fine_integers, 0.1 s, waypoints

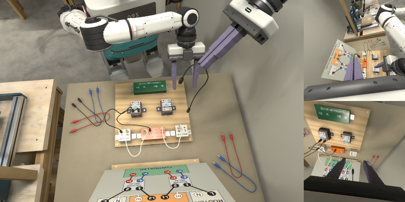R 470 99 234, 52 -16 -84, 29 96 0, 70. L 541 91 489, 16 -74 -66, -96 4 -28, 2. Base. Camera 780 -145 930, -38 13 -91, 36 93 -2
47013,9917,23440,3710,25500,-1127,6983,54137,9078,48892,16557,-19422,10254,171,0,0,0

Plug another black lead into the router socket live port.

46950,9894,23439,3713,25504,-1129,6983,53570,8348,48946,16742,-18056,9996,0,22,-21,5
